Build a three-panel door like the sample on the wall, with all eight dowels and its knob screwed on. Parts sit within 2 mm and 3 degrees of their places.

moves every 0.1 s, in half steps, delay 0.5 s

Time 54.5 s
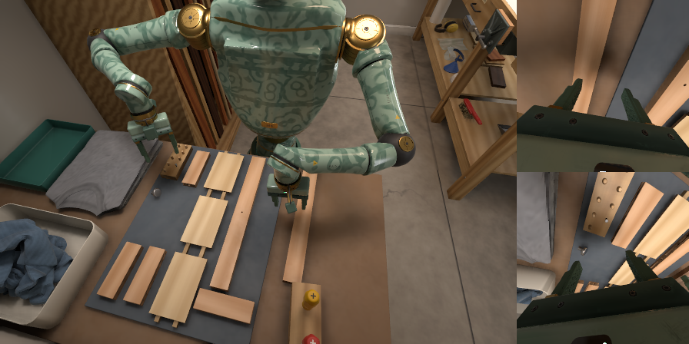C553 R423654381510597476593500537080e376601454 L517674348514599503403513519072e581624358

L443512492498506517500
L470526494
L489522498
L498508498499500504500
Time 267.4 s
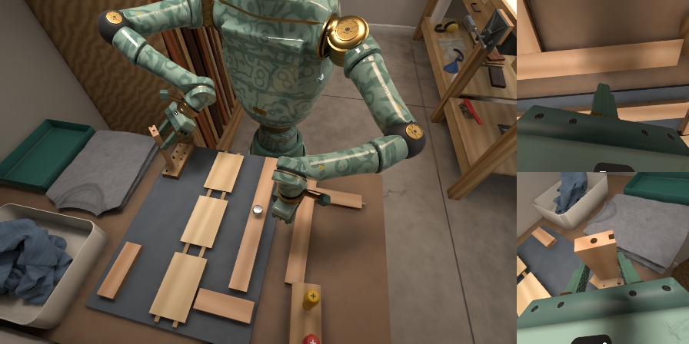C553 R419649393430557457448501585050e399579440 L521673334504600497448499415000e588615358

R588518421449494428500
R595506421450488425500
R595492426453484426500
R598474434457478428500e490550522
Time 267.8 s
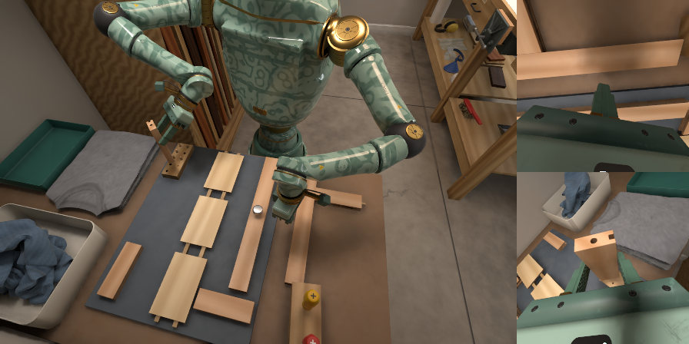C553 R423646388440563450452521585050e396582444 L521673334504600497448499415000e588615358

R596462442460474433500
R592448456463470436500
R588440468465466439500
R582434481467462445500
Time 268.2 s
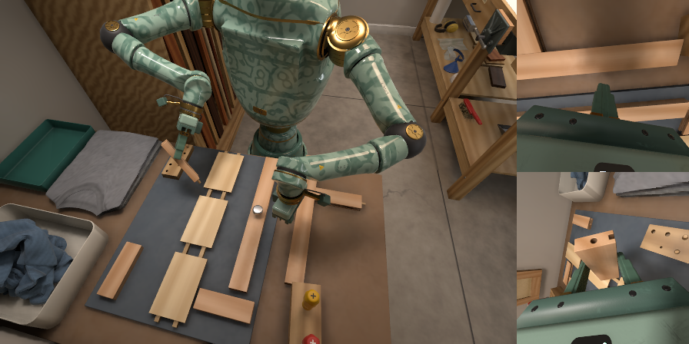C553 R442649372476563426473568568050e394596448 L521673334504600497448499415000e588615358

R577432493470458450500
R570430507474456457500
R564434520476454463500
R557440533480450470500
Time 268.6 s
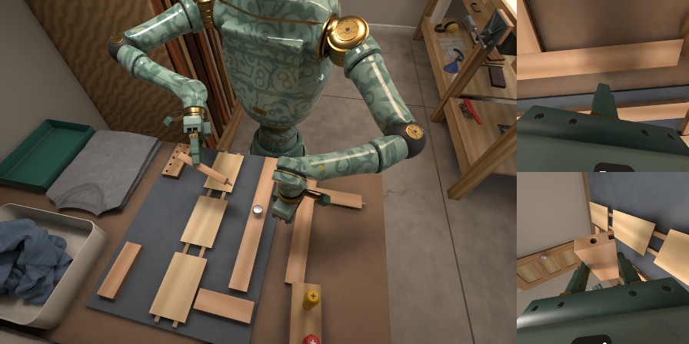C553 R461640360518543411501590543050e393606451 L521673334504600497448499415000e588615358

R550450544483446480500
R539466553487442489500
R530486561493440500500
R514518562505444516500
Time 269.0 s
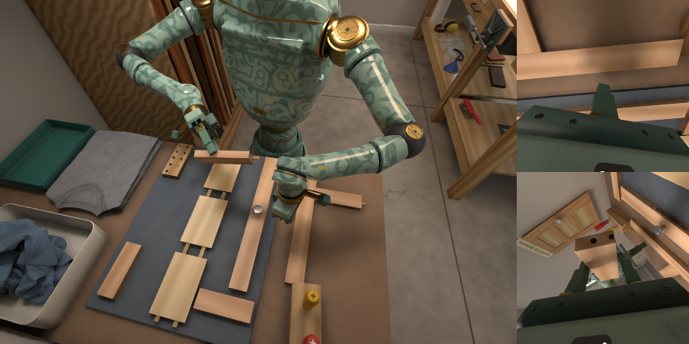C553 R476626359554513417522593529050e394615455 L521673334504600497448499415000e588615358

R494548555518450529500 L498498504501500502540
R470572544528462539500 L479490520500500507540
R451586534537474545500 L455478541502498515540
R430594528547488551500 L429460560504496526540
